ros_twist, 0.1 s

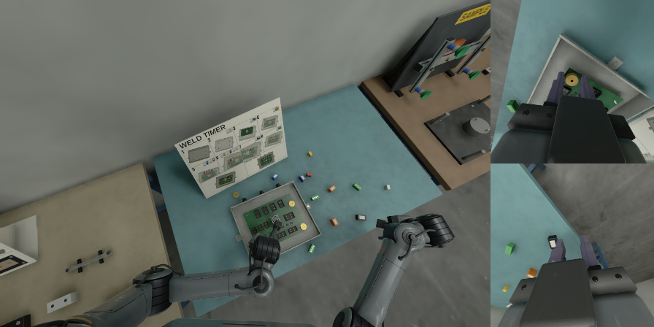R 261 -511 936, 0 0 -100, -100 0 0, 32. L 193 -59 894, 0 0 -100, 68 73 0, 31. Base. Camera 216 2 1714, 36 1 -93, 3 -100 0

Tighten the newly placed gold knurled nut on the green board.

right_twist: {linear: {x: 0.000, y: 0.000, z: 0.000}, angular: {x: 0.00, y: 0.00, z: 0.00}}
right_gripper: {position: 0.032}
left_twist: {linear: {x: 0.000, y: 0.000, z: 0.000}, angular: {x: 0.00, y: 0.00, z: 0.00}}
left_gripper: {position: 0.013}
cmd_vel: {linear: {x: 0.000, y: 0.000}, angular: {z: 0.00}}
